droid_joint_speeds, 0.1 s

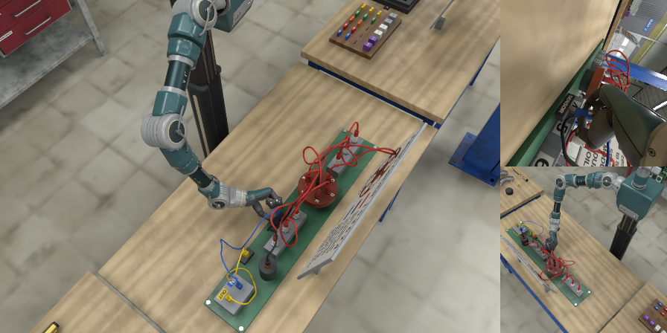R joints 31 67 -100 74 61 47 -72, 443 -381 861, 91 -15 -39, 14 99 -6, 2, tips 18 34 106, 19 57 108, 7 45 63, -10 43 56, -22 42 51. Torso joints 887. Base. Camera 720 -949 2181, -29 44 -85, 87 49 -5

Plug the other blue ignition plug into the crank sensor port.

[0.00, 0.05, 0.01, 0.08, 0.00, -0.02, -0.02, 1.00, 0.000, 0.000, 0.000, 0.000, 0.000, 0.000, 0.000, 0.000, 0.000, 0.000, 0.000, 0.000, 0.000, 0.000, 0.000, 0.000, 0.000, 0.000, 0.00]
